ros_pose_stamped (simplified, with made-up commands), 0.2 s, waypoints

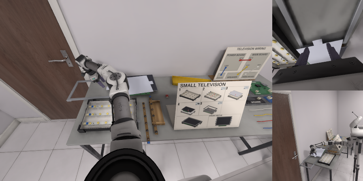R 900 82 91, -2 -38 -92, 100 -7 1, 58. Base. Camera 248 -20 628, 68 -18 -72, -25 -97 0
pose: {position: {x: 0.9002, y: 0.0824, z: 0.0915}, orientation: {x: 0.717, y: 0.669, z: -0.140, w: 0.134}}
gripper: {position: 0.0577}
base: {forward: 0.0000, left: 0.0000, turn_left: 0.000}

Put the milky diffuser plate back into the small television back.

pose: {position: {x: 0.8989, y: 0.0775, z: 0.0815}, orientation: {x: 0.717, y: 0.669, z: -0.140, w: 0.134}}
base: {forward: -0.0003, left: -0.0002, turn_left: 0.000}
